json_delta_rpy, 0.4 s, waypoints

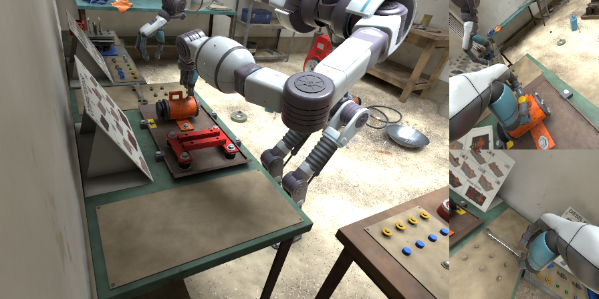R 647 -460 175, 0 0 -100, 100 8 0, 32, tips 21 32 153, 33 84 155, 9 84 154. L 586 -140 125, 0 0 -100, 14 99 0, 8, tips 25 -37 133, 27 -75 135, 9 -55 81. Base. Camera 979 856 608, -42 -70 -57, -89 44 12

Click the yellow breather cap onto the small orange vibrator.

{"right": {"position": {"x": 0.0, "y": -0.1, "z": 0.1}, "thumb": {"thumb_x": 0.1, "thumb_y": 0.1, "thumb_z": 0.0}, "middle": {"middle_x": 0.0, "middle_y": -0.6, "middle_z": 0.0}}, "left": {"position": {"x": 0.2, "y": -0.1, "z": -9.5}, "grip": 0.00, "thumb": {"thumb_x": -0.3, "thumb_y": -3.3, "thumb_z": -0.9}, "index": {"index_x": 0.1, "index_y": 3.3, "index_z": -1.3}, "middle": {"middle_x": 0.0, "middle_y": 0.0, "middle_z": -0.1}}, "base": {"forward": 0.1, "left": 0.1, "turn_left": 0.0}}
